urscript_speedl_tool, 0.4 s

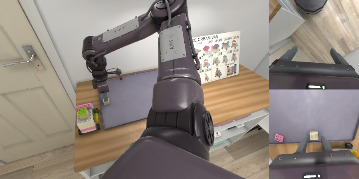R -159 487 465, 0 100 0, 34 0 -94, 44. L -441 405 40, 0 100 0, -45 0 -89, 110. Base. Head -63 43. Camera 545, 0 69 73, 100 0 0

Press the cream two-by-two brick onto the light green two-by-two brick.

speedl(in_tool([-0.001, 0.000, 0.046, 0.00, 0.00, 0.00]), a=5) # right
rq_move(152) # right
speedl(in_tool([0.000, 0.000, 0.000, 0.00, 0.00, 0.00]), a=5) # left
rq_move(0) # left
set_base([0.000, 0.000, 0.000])
set_head([0.00, 0.00])
